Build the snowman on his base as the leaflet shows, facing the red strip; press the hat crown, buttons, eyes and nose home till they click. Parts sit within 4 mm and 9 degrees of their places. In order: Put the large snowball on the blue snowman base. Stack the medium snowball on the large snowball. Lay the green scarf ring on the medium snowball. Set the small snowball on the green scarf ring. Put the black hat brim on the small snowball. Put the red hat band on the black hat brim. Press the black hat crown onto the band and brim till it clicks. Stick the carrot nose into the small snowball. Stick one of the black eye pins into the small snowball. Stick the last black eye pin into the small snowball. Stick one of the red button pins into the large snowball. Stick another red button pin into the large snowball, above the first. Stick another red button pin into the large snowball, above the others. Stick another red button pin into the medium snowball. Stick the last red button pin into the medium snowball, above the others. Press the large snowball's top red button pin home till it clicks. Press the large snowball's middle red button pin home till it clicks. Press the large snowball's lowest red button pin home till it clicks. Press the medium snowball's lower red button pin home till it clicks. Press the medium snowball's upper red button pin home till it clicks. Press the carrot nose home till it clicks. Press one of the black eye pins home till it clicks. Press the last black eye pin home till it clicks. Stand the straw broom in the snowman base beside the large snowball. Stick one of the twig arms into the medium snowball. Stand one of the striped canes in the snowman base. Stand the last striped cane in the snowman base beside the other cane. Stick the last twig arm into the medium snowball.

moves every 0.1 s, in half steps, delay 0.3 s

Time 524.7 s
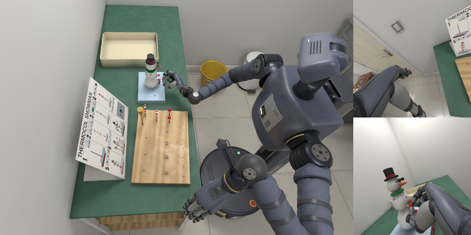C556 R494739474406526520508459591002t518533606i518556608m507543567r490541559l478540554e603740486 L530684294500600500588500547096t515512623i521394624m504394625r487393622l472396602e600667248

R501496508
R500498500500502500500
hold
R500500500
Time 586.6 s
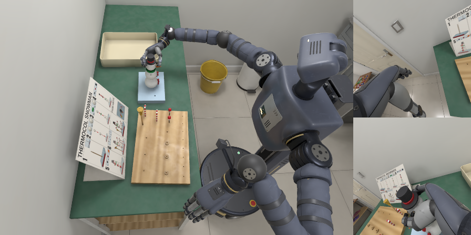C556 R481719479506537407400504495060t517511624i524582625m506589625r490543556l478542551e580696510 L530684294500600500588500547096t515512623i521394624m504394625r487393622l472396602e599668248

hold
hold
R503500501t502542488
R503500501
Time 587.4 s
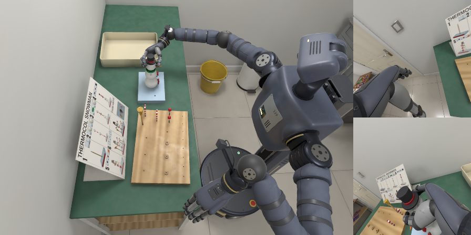C556 R481719479506537407400504495053t516516624i524581625m507588625r490543556l478542551e580696510 L530684294500600500588500547096t515512623i521394624m504394625r487393622l472396602e600668248

Rm500477495
hold
hold
hold
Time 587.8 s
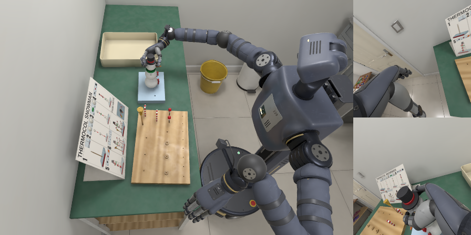C556 R481719479506537407400504495053t516516624i524580625m507587625r490543556l478542551e580695510 L530684294500600500588500547096t515512623i521394624m504394625r487393622l472396602e599668248

hold
hold
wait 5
R502500499t502527494i498485498m500483498
Rt501508499i499496500m500495500
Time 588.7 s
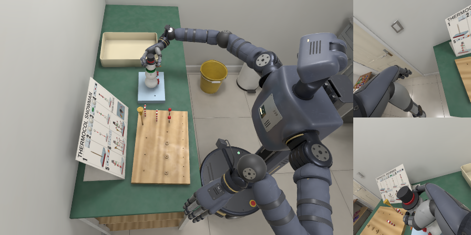C556 R481719479506537407400504495053t516516624i524580625m507587625r490543556l478542551e580695510 L530684294500600500588500547096t515512623i521394624m504394625r487393622l472396602e599668248

Rt500499500i500501500m500501500
Rt500498500i500502500m500502500
Rt500498500i500503500m500503500
Rt500496500i500503500m500503500r500500501
Rt500485500i499513500m500512500r500497503l500500503
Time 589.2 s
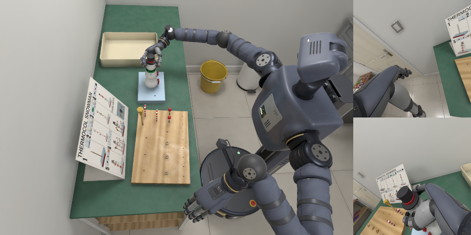C556 R481719479506537407400504495058t515513624i524583625m507590625r490543556l478542551e580695510 L530683294500600500588500547096t515512623i521394624m504394625r487393622l472396602e599668248

Rt500483500i499515500m500514500r500498506l501498505
Rt500488500i500509500m499508500r500499504l500499503
Rm499500500r500500503l501498505
Ri500499500m500495500r500500502
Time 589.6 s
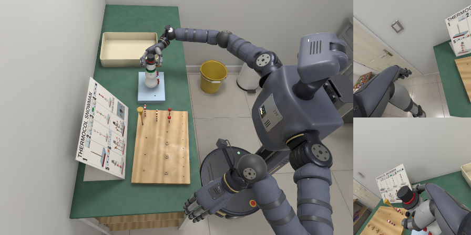C556 R481719479506537407400504495077t515504625i524592626m507598626r490541558l478542553e580695510 L530683294500600500588500547096t515512623i521394624m504394625r487393622l472396602e599668248

R499498503t500501500m500494500r500500502
R499494513r500500502l500500502
R499490524r500500502
R498486533r500500502
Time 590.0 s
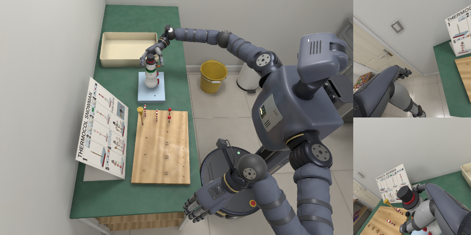C556 R481719479506537407400504495088t515496624i524597626m506600626r490540563l479539558e580695510 L530683294500600500588500547096t515512623i521394624m504394625r487393622l472396602e599668248

R497486536r500500502
R498488533
R498490529
R500494517
